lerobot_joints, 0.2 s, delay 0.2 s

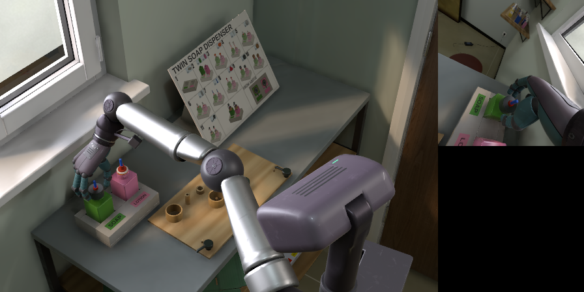R joints 40 70 57 31 -15 88 -85, 677 -187 142, 0 0 -100, 34 94 0, 49, tips 15 15 124, 24 78 125, 6 79 125, -10 40 66, -21 39 59. Torso joints 608. Base. Camera -155 716 1354, 34 -66 -67, -89 -45 -1
{"j1.pos": 40.2, "j2.pos": 70.2, "j3.pos": 56.8, "j4.pos": 31.4, "j5.pos": -14.9, "j6.pos": 87.6, "j7.pos": -84.7, "grip.pos": 51, "thumb_x.pos": 15.2, "thumb_y.pos": 14.8, "thumb_z.pos": 124.2, "index_x.pos": 24.0, "index_y.pos": 78.4, "index_z.pos": 125.1, "middle_x.pos": 6.3, "middle_y.pos": 78.7, "middle_z.pos": 125.3, "ring_x.pos": -9.5, "ring_y.pos": 39.9, "ring_z.pos": 65.9, "little_x.pos": -21.1, "little_y.pos": 38.9, "little_z.pos": 59.2, "t1.pos": 608.4, "forward.pos": 0.0, "left.pos": 0.0, "turn_left.pos": 0.0}

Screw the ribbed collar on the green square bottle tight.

{"j1.pos": 39.9, "j2.pos": 70.3, "j3.pos": 56.7, "j4.pos": 31.0, "j5.pos": -15.0, "j6.pos": 87.7, "j7.pos": -84.6, "grip.pos": 39, "thumb_x.pos": 15.2, "thumb_y.pos": 20.9, "thumb_z.pos": 124.2, "index_x.pos": 24.0, "index_y.pos": 73.4, "index_z.pos": 125.0, "middle_x.pos": 6.3, "middle_y.pos": 72.3, "middle_z.pos": 125.3, "ring_x.pos": -9.6, "ring_y.pos": 39.8, "ring_z.pos": 65.8, "little_x.pos": -20.9, "little_y.pos": 38.9, "little_z.pos": 59.3, "t1.pos": 608.3, "forward.pos": 0.1, "left.pos": 0.0, "turn_left.pos": 0.0}
